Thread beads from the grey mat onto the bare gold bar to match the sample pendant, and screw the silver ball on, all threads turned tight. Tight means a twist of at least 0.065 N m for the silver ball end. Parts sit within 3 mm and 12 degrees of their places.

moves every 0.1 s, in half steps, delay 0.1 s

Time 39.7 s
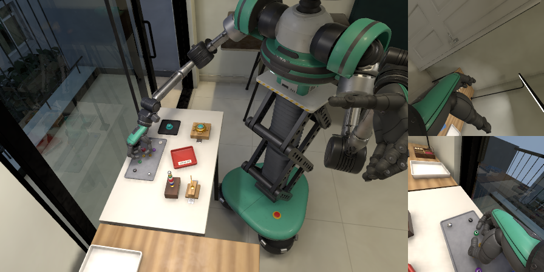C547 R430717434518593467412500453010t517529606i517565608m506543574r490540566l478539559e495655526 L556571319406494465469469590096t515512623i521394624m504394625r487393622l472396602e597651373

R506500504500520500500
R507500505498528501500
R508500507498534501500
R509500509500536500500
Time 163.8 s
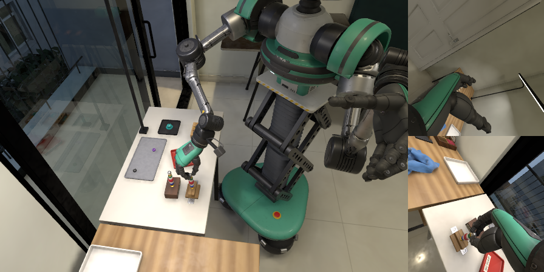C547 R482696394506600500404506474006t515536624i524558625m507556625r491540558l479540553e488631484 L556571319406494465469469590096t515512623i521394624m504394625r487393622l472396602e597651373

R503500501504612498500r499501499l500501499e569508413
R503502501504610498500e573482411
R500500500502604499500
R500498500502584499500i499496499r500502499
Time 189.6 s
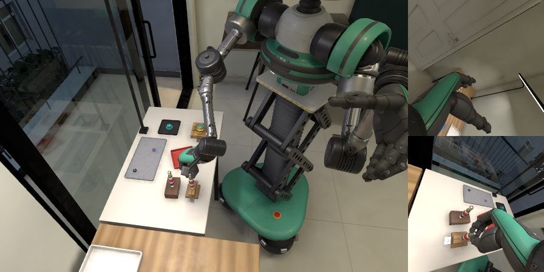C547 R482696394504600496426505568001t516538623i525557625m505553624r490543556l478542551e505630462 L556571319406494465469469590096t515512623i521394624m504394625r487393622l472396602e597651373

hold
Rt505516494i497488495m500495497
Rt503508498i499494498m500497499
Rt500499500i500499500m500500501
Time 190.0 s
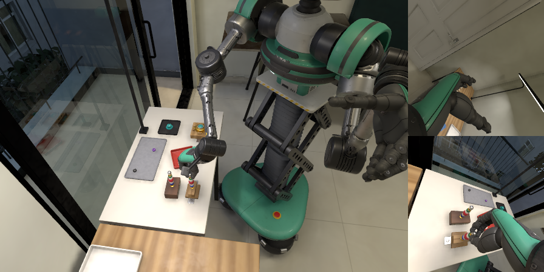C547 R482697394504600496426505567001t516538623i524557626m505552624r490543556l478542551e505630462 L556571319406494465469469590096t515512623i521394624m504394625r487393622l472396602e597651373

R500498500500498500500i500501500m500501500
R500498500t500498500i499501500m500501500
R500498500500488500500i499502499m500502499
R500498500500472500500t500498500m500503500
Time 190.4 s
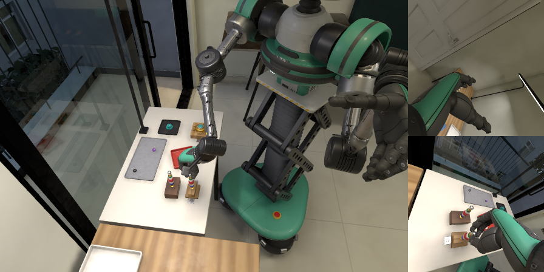C547 R482696394504600496425505566006t516536624i524560626m505554624r490543556l478542551e504630462 L556571319406494465469469590096t515512623i521394624m504394625r487393622l472396602e597651373

R499498503500452500500t500493500i500506499m500510500r500498503l500499503e460492533
R499498503500432500500t499492500m501511501r500497504
R499500503500418500500t499495500i500503500m501507501r500498507l501498506
R501502502500414500500t499499501l501499503e447484557
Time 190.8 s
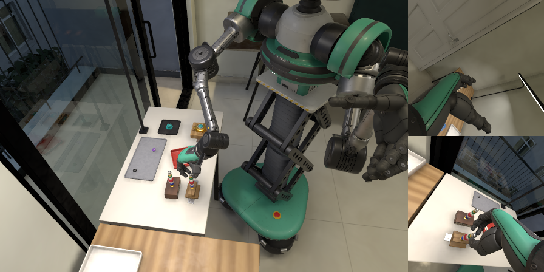C547 R482696394505600498405505531021t516529624i524565625m505564625r490541559l478541554e494628472 L556571319406494465469469590096t515512623i521394624m504394625r487393622l472396602e597651373

R500498500500424500500r500500504l500500503
R500498500500442500500l500500502
R500498500498464501500r500500502
R501500502498484501500r500500502
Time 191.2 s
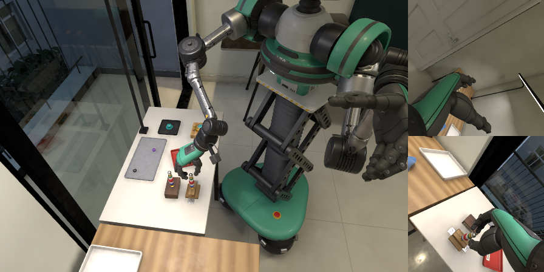C547 R482696395505600501402505481021t515529625i524565625m506565625r490540564l478540558e487625481 L556571319406494465469469590096t515512623i521394624m504394625r487393622l472396602e597651373

R500500500500496500500l501500501
hold
hold
Rl500499501
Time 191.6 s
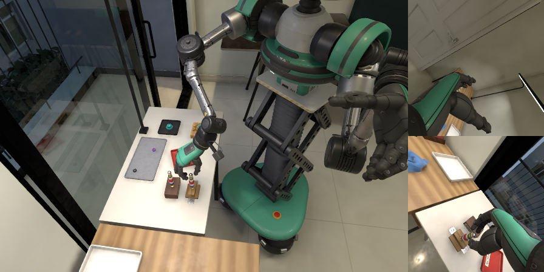C547 R482696394505600501403505477021t515529625i524565625m506565625r490540566l479540559e487625481 L556571319406494465469469590096t515512623i521394624m504394625r487393622l472396602e597651373

hold
hold
R501500502
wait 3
R502502499
hold
hold
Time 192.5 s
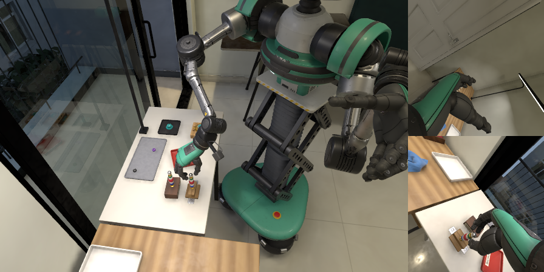C547 R482697395505600501403505477021t515529625i524565625m506565625r490540566l478539560e487625481 L556571319406494465469469590096t515512623i521394624m504394625r487393622l472396602e597651373

hold
R501500502
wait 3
R500498500t500506499i500496500m500495500
hold
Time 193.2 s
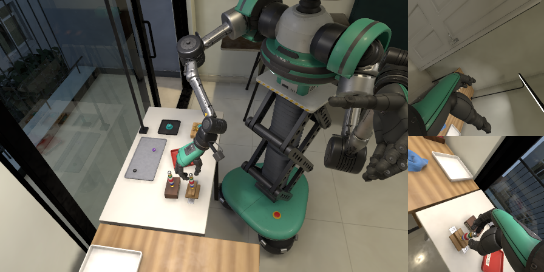C547 R482697395505600501403505477021t515529625i524565625m506565625r490540566l478539560e487626481 L556571319406494465469469590096t515512623i521394624m504394625r487393622l472396602e597651373

Rt500505500i500496500m500495500
Rt500503500i500496500m500495500
R500500500500502500500t500503500i500496500m500495500
Rt500504500i500495500m500495500
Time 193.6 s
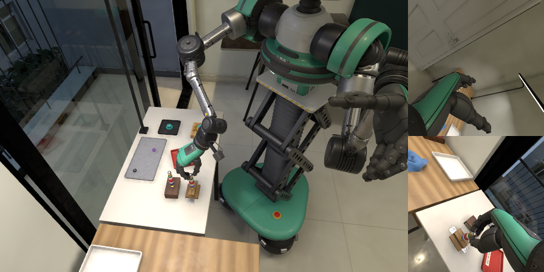C547 R482697395505600501403505477008t515535624i524559625m506557625r490540566l478539560e487626481 L556571319406494465469469590096t515512623i521394624m504394625r487393622l472396602e597651373

Rt500499500i500497500m500499500
Rt501507498i499497499m500497498r500500499l501500499
Rt502515494i498495497m500494496r500500497l501500497
Rt502521492i498492497m500492496
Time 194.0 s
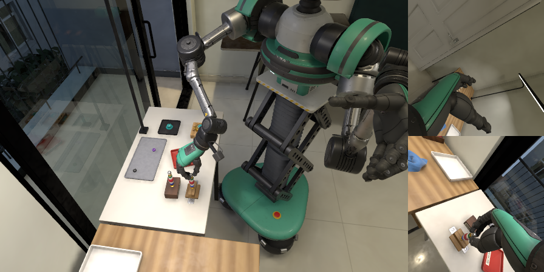C547 R482697395505600501403505478005t515536624i524557625m506555625r490540565l479539559e487626481 L556571319406494465469469590096t515512623i521394624m504394625r487393622l472396602e597651373

R500498500500502500500t502519493i498491497r500500497l501500497
R500498500500504500500m499492496r500500497l501501497
R501498502500514500500i498490496
R501498502500528500500r500500497l500500498
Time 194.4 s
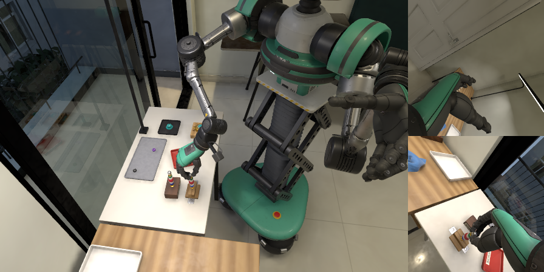C547 R482697395505600501402505480003t516538624i524558626m506555625r490540562l479539555e487626481 L556571319406494465469469590096t515512623i521394624m504394625r487393622l472396602e597651373

R500500500500546500500r500501497l500500498
R501498497500560500500e532506456
R502498499500566500500
R500498500500566500500i498490496r500501498l500501499
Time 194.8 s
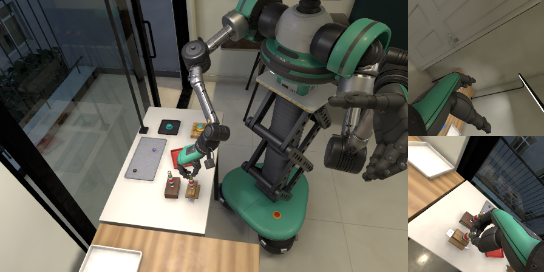C547 R482697394505600498403505523001t513539623i524558625m505554624r490541559l479540553e494628472 L556571319406494465469469590096t515512623i521394624m504394625r487393622l472396602e597651373

R500498500502566499500
R501498502502564499500
R501498502500552500500t506515494r500501499l500501499
R501498502500538500500t505515494i497492497
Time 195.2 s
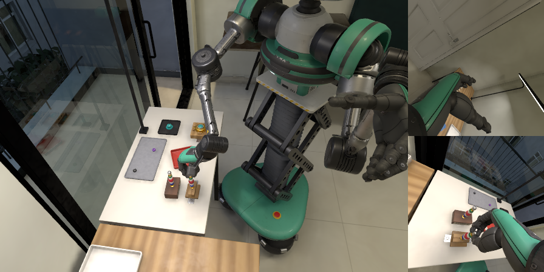C547 R482697395504600497420505560001t512540623i524557625m505555624r490542557l478541552e502630465 L556571319406494465469469590096t515512623i521394624m504394625r487393622l472396602e597651373

R501498502500520500500
hold
R500498500
R500498500500500500500
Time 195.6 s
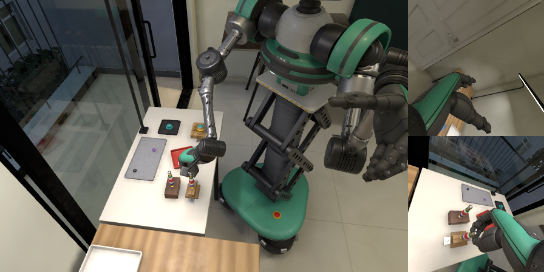C547 R482697395504600496429505570001t511540623i524558625m505555624r490542557l478541551e506630461 L556571319406494465469469590096t515512623i521394624m504394625r487393622l472396602e597651373

hold
Rt505511496i499493497m500494497
R500498500500498500500t502504499i500497499m500498499
R500498500500494500500t499499500i500499500m500502501
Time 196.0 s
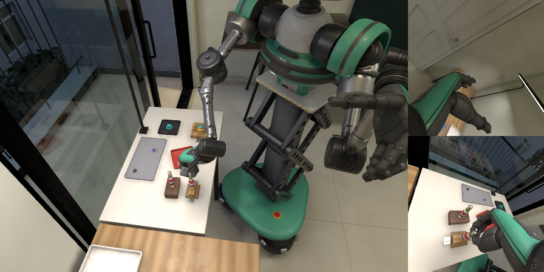C547 R482697395504600496428505569000t511541622i525559625m505553624r490542557l478541551e506630461 L556571319406494465469469590096t515512623i521394624m504394625r487393622l472396602e597651373

R500498500500486500500t499498500i499500500m500503501
R500498500500476500500t500497500i499501499m500504500e479494517
R498500501500468500500t500497500i499502499m500504500
R501500502500464500500t501493500i500506499m500507500r500499501l500499501
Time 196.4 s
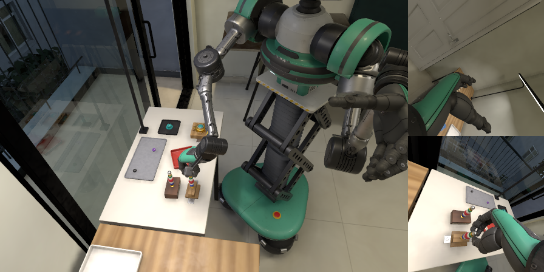C547 R482697394504600497420505560006t510538623i524560625m505557624r490542557l478541551e503630463 L556571319406494465469469590096t515512623i521394624m504394625r487393622l472396602e597651373

R501500502500468500500t503491501i500508500m500508501r500499504l500499504
R500498500500478500500i500505501m501506501l500499503
R500498500500488500500t503496502i500501501r500499507l501499506
Rt502498501
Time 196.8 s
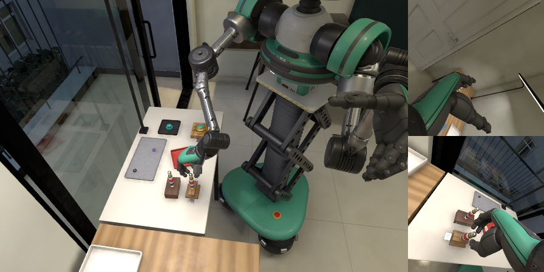C547 R482696395505600498409505542023t513528624i524567625m506566625r490541561l478540555e498629468 L556571319406494465469469590096t515512623i521394624m504394625r487393622l472396602e597651373

Rr500499504l501499504
hold
Rt500498500i500502500m500502500r500500501l500500501
R498488501t500494500i500505500m500506500
R500472500
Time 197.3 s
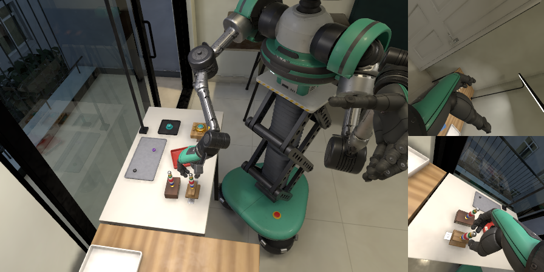C547 R482696395505600498409505541025t515527624i524567626m506567625r490540566l479539559e498629468 L556571319406494465469469590096t515512623i521394624m504394625r487393622l472396602e597651373

R502448504
R504426509m500501500e477466513
R511414523e468458522
R520412537500500500500e463444529
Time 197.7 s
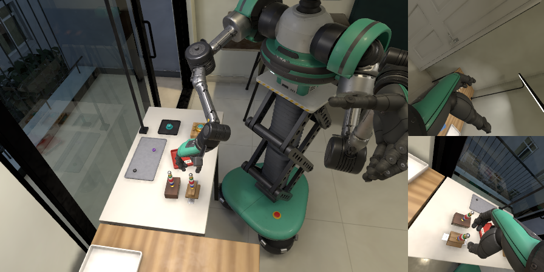C547 R483684396505600498409505541034t515522624i524571626m506572625r490540566l479539560e493622471 L556571319406494465469469590096t515512623i521394624m504394625r487393622l472396602e597651373

R524420546e463436534
R523432547e470436530
R517454536e481450520
R512472521e490466512
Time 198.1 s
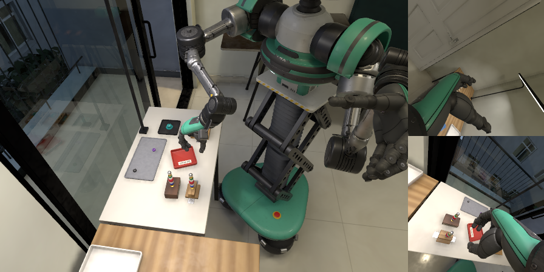C547 R488668405504600497409505541034t515522624i524571626m506572625r490540566l479539560e487610477 L556571319406494465469469590096t515512623i521394624m504394625r487393622l472396602e597651373

R507488510502500499500
R502496504
hold
hold
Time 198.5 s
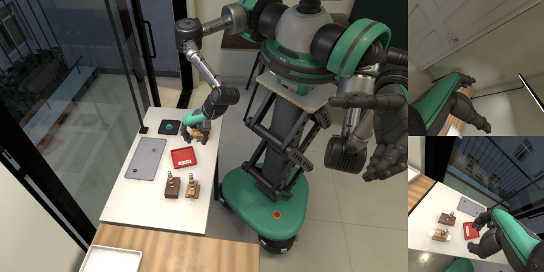C547 R489665407505600498409505541034t515522624i524571626m506572625r490540566l479539560e486608478 L556571319406494465469469590096t515512623i521394624m504394625r487393622l472396602e597651373

hold
hold
hold
hold
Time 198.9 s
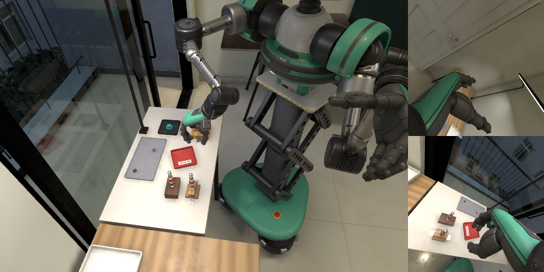C547 R489665407505600498409505541034t515522624i524571626m506572625r490540566l479539560e486608478 L556571319406494465469469590096t515512623i521394624m504394625r487393622l472396602e597651373

hold
hold
hold
hold
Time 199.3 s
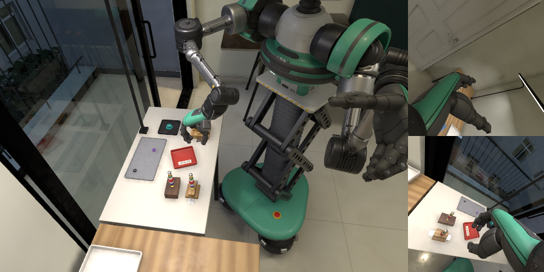C547 R489665407505600498409505541034t515522624i524571626m506572625r490540566l479539560e486608478 L556571319406494465469469590096t515512623i521394624m504394625r487393622l472396602e597651373

done
